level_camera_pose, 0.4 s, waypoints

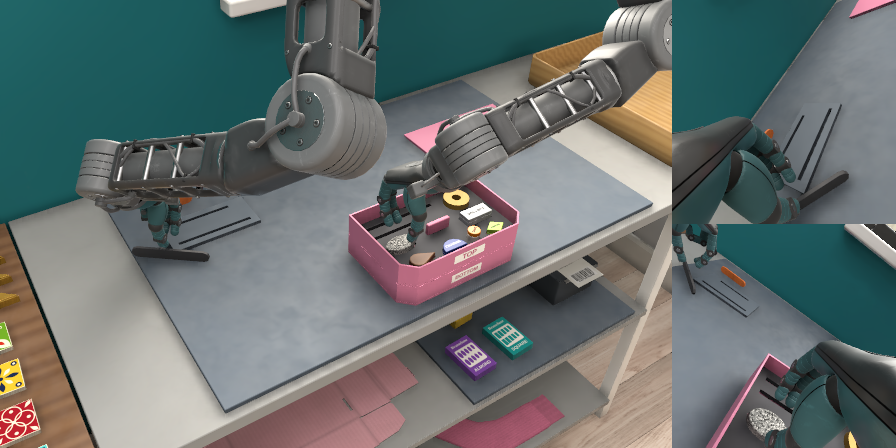R 104 694 828, -1 100 -1, -53 0 85, 33, tips 15 23 125, 23 70 125, 7 71 126, -10 40 66. L -272 736 856, 1 100 0, -11 0 -99, 16, tips 15 -31 124, 23 -62 126, 6 -63 125, -10 -40 66. Base. Camera 1560, 0 64 77, 100 0 0
R526674457499600499447500585033t500500500i500500500m500500500r500500500 L432684464501600500489500401016t500500500i500500500m500500500r500500500 B500500500

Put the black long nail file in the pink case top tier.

R526674457499600499447500585032r499500499 L432692464501600500489500401017
